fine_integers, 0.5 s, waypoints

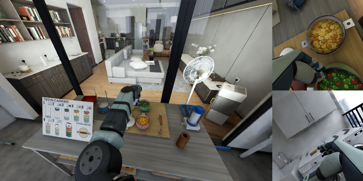R 302 -587 340, 98 20 -7, 21 -97 10, 81, tips 13 -10 103, 18 89 104, 3 90 105, -11 90 102. L 491 613 76, 56 -13 -82, 80 -18 57, 1, tips 12 -29 105, 19 -41 105, 5 -45 104, -9 -35 49. Base. Head 56 34. Camera 103 75 699, 46 69 -56, 83 -56 0
30155,-58684,34014,-22162,-3333,-20966,8060,1252,-1035,10329,1775,8898,10428,330,8962,10528,-1055,8989,10218,49059,61280,7612,20442,16354,5066,123,1177,-2941,10462,1928,-4126,10517,478,-4522,10416,-866,-3465,4912,0,0,0,9815,5974

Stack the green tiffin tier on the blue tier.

30105,-58772,33978,-22143,-3327,-20984,8060,1251,-1032,10330,1776,8897,10428,329,8961,10529,-1056,8988,10219,49011,61219,9934,20400,16301,5106,0,1394,-4226,10043,1874,-3864,10362,495,-4055,10193,-866,-3565,4712,-2,3,-2,9806,5975
